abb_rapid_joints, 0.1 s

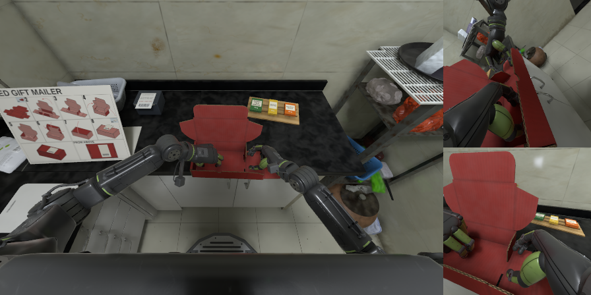R joints -4 32 -22 114 27 -38 42, 436 -121 831, 20 57 -79, 98 -5 21, 40, tips 15 19 125, 24 74 125, 6 74 125, -10 40 67, -22 39 60. L joints 33 35 -57 104 55 -53 -35, 428 50 812, 26 -1 -97, -14 99 -5, 41, tips 15 -19 124, 24 -75 125, 6 -75 125, -10 -40 66, -21 -39 59. Torso joints 455. Base. Head 0 55. Camera 90 0 1413, 57 0 -82, 0 -100 0
T_ROB_R: MoveAbsJ [-3.7,31.7,-21.6,114.3,27.4,-37.5,42.1], vmax, fine, tool0;
T_ROB_R: g_MoveTo 39.8;
T_ROB_R: Set_thumb [15.3,19.4,124.8];
T_ROB_R: Set_index [24.0,74.2,125.5];
T_ROB_R: Set_middle [6.4,74.3,125.3];
T_ROB_R: Set_ring [-10.1,40.0,66.5];
T_ROB_R: Set_little [-21.6,39.1,60.0];
T_ROB_L: MoveAbsJ [33.1,34.9,-57.0,104.3,55.1,-52.8,-35.4], vmax, fine, tool0;
T_ROB_L: g_MoveTo 41.4;
T_ROB_L: Set_thumb [14.7,-18.7,124.2];
T_ROB_L: Set_index [23.6,-74.9,125.5];
T_ROB_L: Set_middle [6.4,-75.3,125.3];
T_ROB_L: Set_ring [-9.8,-40.2,66.0];
T_ROB_L: Set_little [-21.1,-39.1,59.1];
Set_torso [454.7];
Set_base [0.0,0.0,0.0];
Set_head [0.1,55.0];

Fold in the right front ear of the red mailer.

T_ROB_R: MoveAbsJ [-5.4,45.2,-23.2,115.8,42.1,-29.4,36.9], vmax, fine, tool0;
T_ROB_R: g_MoveTo 73.8;
T_ROB_R: Set_thumb [15.3,1.8,124.8];
T_ROB_R: Set_index [24.0,91.5,125.4];
T_ROB_R: Set_middle [6.4,91.8,125.3];
T_ROB_R: Set_ring [-10.1,40.0,66.6];
T_ROB_R: Set_little [-21.4,39.1,60.1];
T_ROB_L: MoveAbsJ [32.2,34.9,-57.3,102.6,56.5,-50.8,-37.5], vmax, fine, tool0;
T_ROB_L: g_MoveTo 26.9;
T_ROB_L: Set_thumb [18.0,-23.5,124.7];
T_ROB_L: Set_index [23.6,-75.0,125.5];
T_ROB_L: Set_ring [-9.8,-40.2,65.6];
T_ROB_L: Set_little [-21.1,-39.1,59.0];
Set_base [0.1,-0.1,0.0];
